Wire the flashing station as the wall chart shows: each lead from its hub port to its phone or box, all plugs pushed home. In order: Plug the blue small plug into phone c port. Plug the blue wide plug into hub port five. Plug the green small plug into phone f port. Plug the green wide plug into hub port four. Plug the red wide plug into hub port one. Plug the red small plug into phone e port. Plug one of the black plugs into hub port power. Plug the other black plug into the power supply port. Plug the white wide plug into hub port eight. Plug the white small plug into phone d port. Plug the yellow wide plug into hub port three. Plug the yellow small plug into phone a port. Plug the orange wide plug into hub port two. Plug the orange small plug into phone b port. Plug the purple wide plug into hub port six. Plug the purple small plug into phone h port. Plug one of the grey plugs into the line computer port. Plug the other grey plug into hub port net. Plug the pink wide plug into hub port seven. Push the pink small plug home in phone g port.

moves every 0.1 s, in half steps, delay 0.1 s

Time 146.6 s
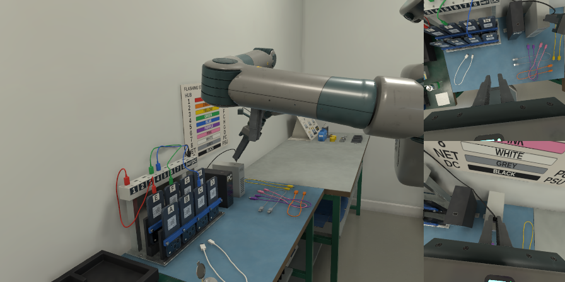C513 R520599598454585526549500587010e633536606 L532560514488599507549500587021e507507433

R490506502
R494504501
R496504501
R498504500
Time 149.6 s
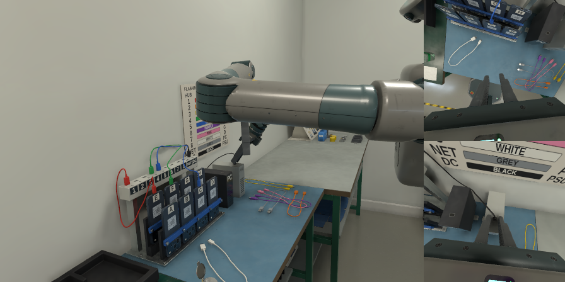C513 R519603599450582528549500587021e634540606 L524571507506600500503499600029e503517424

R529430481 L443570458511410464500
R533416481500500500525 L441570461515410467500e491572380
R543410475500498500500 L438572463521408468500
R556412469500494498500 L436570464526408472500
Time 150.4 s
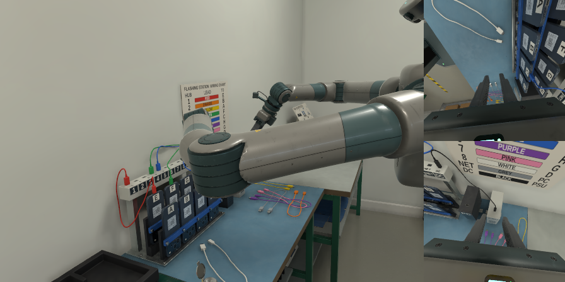C513 R539579588449583523541500591046e652529610 L500599493520586546409500541029e504546375

R632508437496466490500 L426570467536414494500
R622510440496468490500 L432574468532422497500
R598510450496474490500 L452582475526442500500
R571508465497480492500 L469588485518462501500e530554471
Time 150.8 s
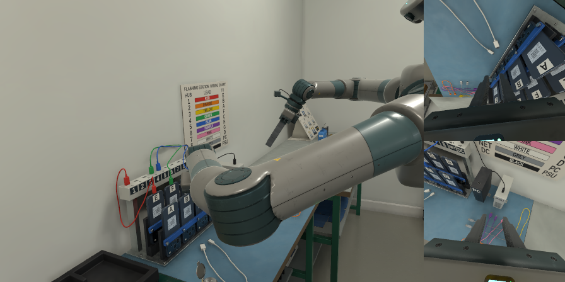C513 R558580579449585514525499597046e667528611 L488610488498576564400500496029e510553362

R539506480 L487596492510480502500e521550493
L495594497
L504578499
L504554499
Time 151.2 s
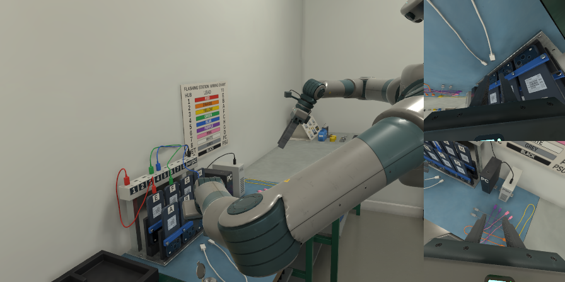C513 R567581575451587509517500599046e674527611 L484626486486571569402501479029e515562358

L502528500
hold
hold
hold
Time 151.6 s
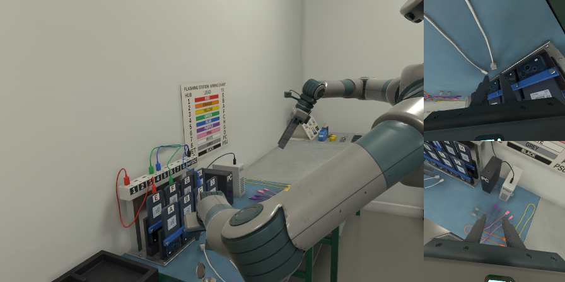C513 R568581575451587508517500599046e674527611 L484633486485571569402500479029e516566359

hold
hold
R502498500
L502496500
hold
hold
L502498500
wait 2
L502506500
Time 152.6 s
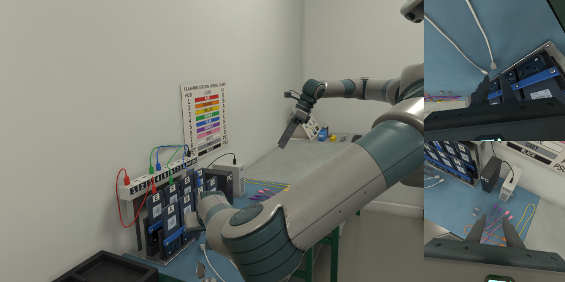C513 R568581575451587508517500599046e675527611 L484633486485571569402500479029e516566359

L502514498
L502524498500498500500
L499532496
L502532498
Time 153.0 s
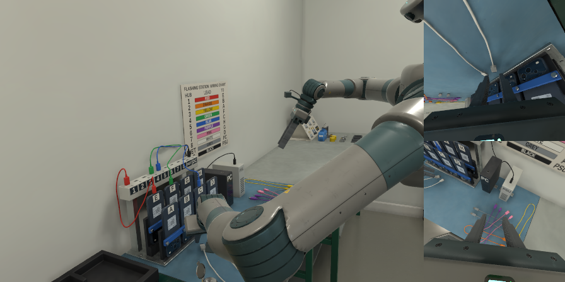C513 R568581575451587508517500599046e675527611 L484637486485571569402500478029e516568360

L500528498
L500522498
L502516498
hold
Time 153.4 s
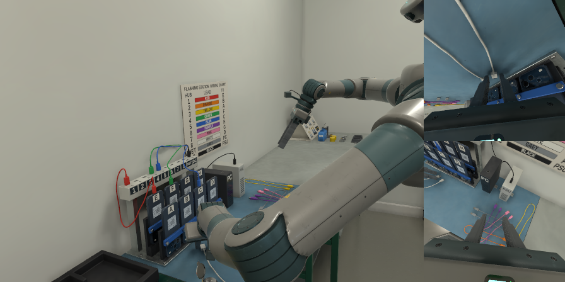C513 R568581575451587508517500599046e675527611 L484641486485571569402500478029e517570360

hold
hold
L500498500500500502471
hold
hold
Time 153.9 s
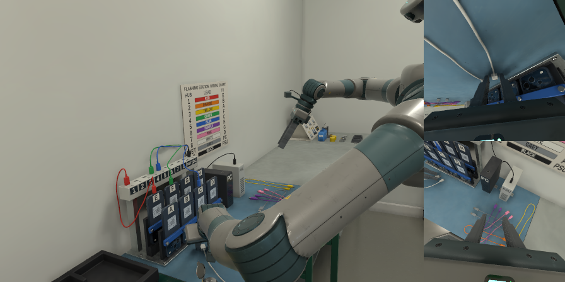C513 R568581575451587508517500599046e675527611 L484642486484571569402500478017e517570360

L502498498
hold
hold
L502490498
L502478500
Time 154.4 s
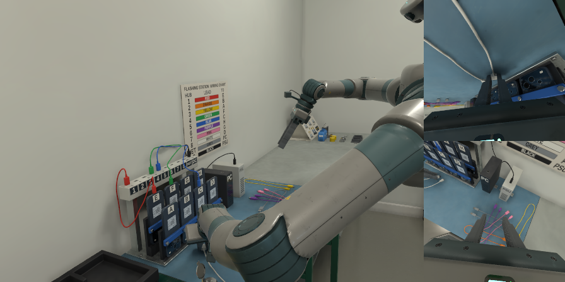C513 R568581575451587508517500599046e675527611 L484642486484571569402500478016e517570360

L502454500
L504434499e487464494
L508416501496508499500e479450497
L519408505492520499500e473438506
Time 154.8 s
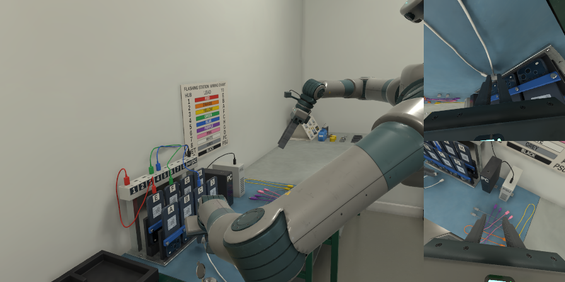C513 R567581575451587508517500599046e675527611 L484634486484571569402499478016e516568359

L534412511482540499500e464432528
R502498500 L553420514474560500500
L568428518466578501500
L576432519462590506500
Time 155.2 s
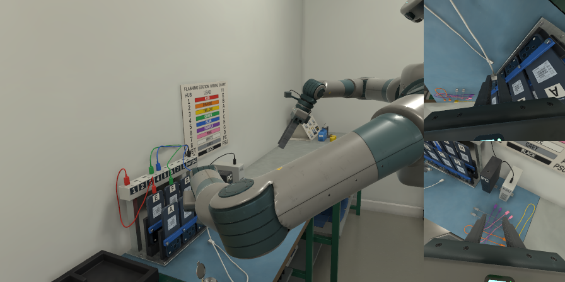C513 R568581575451587508517500599046e675527611 L490619487500578562400498503016e511556362

L578434518459596510500
L575434517460596516500
L571432515463596522500
L567434516468596527500
